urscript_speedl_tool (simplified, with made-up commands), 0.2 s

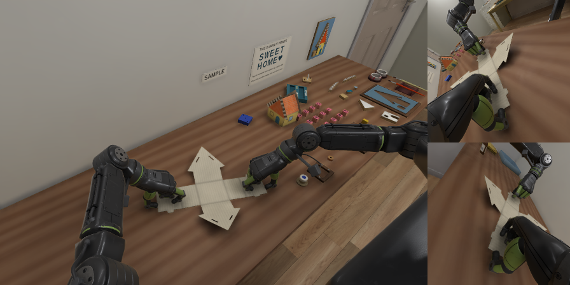R 178 671 525, -6 100 -2, -97 -6 -24, 23, tips 17 20 107, 17 72 107, 6 44 74, -10 40 66, -21 39 59. L -102 672 457, 5 100 1, -97 5 -24, 22, tips 17 -20 107, 17 -73 107, 5 -40 64, -10 -40 66, -21 -39 60. Base. Camera 670, 4 67 74, 100 -6 0

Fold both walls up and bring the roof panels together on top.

right: speedl(in_tool([-0.001, 0.006, -0.045, 0.00, 0.00, 0.00]), a=5)
right: rq_move(197)
right: set_thumb([0.000, 0.000, 0.000])
right: set_index([0.000, 0.000, 0.000])
right: set_middle([0.000, 0.000, 0.000])
right: set_ring([0.000, 0.000, 0.000])
right: set_little([0.000, 0.000, 0.000])
left: speedl(in_tool([-0.002, -0.012, -0.050, 0.00, 0.00, 0.00]), a=5)
left: rq_move(199)
left: set_thumb([0.000, 0.000, 0.000])
left: set_index([0.000, 0.000, 0.000])
left: set_middle([0.000, 0.000, 0.000])
left: set_ring([0.000, 0.000, 0.000])
left: set_little([0.000, 0.000, 0.000])
set_base([0.000, 0.000, 0.00])
